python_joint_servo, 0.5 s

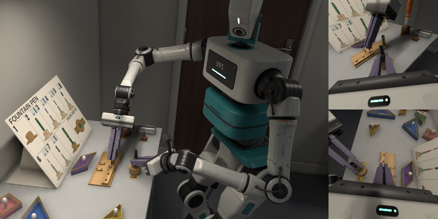R joints 75 34 -95 91 -101 38 -2, 558 -17 66, 32 55 -77, 87 -50 0, 5. L joints 10 28 -29 108 -116 48 -39, 472 18 53, 41 -78 -47, -89 -46 0, 15. Torso joints 339. Camera 779 943 782, -36 -82 -45, -93 37 7
right.servo_j([1.315, 0.598, -1.652, 1.592, -1.771, 0.664, -0.036])
right.gripper.move(0.005)
left.servo_j([0.173, 0.492, -0.505, 1.882, -2.016, 0.837, -0.680])
left.gripper.move(0.015)
torso.move(0.339)

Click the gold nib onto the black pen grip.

right.servo_j([1.457, 0.659, -1.613, 1.859, -1.827, 0.812, 0.216])
right.gripper.move(0.000)
left.servo_j([0.174, 0.491, -0.506, 1.882, -2.018, 0.839, -0.679])
left.gripper.move(0.000)
